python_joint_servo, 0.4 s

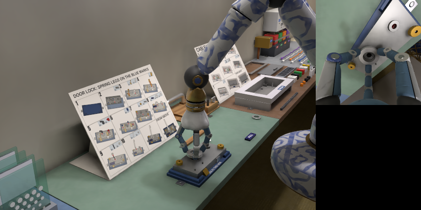R joints -4 31 13 115 -13 34 -150, 463 108 881, 1 0 -100, -100 7 -1, 44, tips 0 -29 147, 27 16 146, -26 15 146. Torso joints 549. Base. Camera 136 1042 1426, 41 -84 -36, -90 -43 -2
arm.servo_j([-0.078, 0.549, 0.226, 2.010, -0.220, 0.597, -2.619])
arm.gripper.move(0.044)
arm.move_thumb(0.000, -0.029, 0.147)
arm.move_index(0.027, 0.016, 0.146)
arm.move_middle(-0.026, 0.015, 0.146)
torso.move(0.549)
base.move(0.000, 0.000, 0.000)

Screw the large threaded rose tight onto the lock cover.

arm.servo_j([-0.084, 0.570, 0.220, 2.012, -0.230, 0.574, -2.610])
arm.gripper.move(0.029)
arm.move_thumb(0.000, -0.022, 0.144)
arm.move_index(0.017, 0.011, 0.143)
arm.move_middle(-0.016, 0.009, 0.143)
